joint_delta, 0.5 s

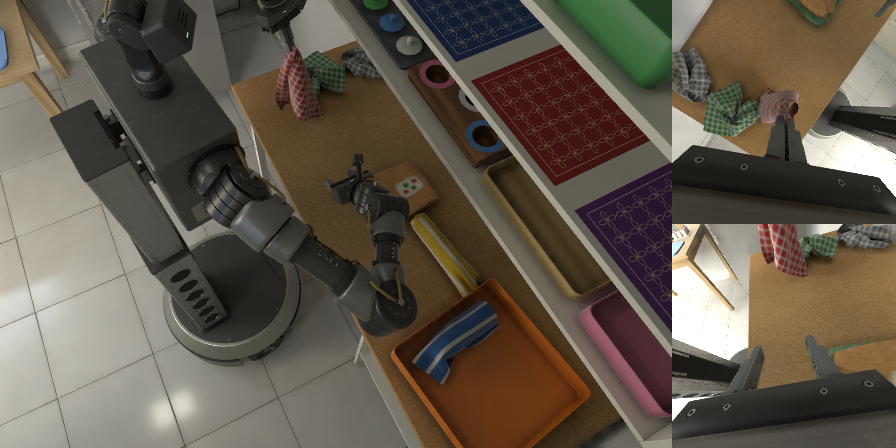R joints 42 63 -59 129 -46 1 58, 383 -183 984, 10 77 -64, 99 -13 0, 58. L joints 113 42 -103 125 -63 13 102, 461 176 1132, 8 -32 -94, -97 -25 0, 2. Torso joints 822. Base. Camera -63 -752 2175, 27 35 -90, 82 -57 2

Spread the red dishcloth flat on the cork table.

R467502506481550532466499 L521408531446520575442498 B500500500
